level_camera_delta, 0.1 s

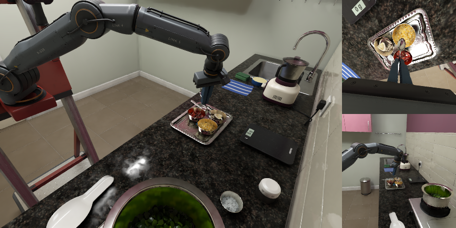R 184 432 706, 4 96 29, -96 12 -26, 6. Camera 565, 4 59 81, 100 -6 0

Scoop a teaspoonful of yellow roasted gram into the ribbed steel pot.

R497523508511500503494
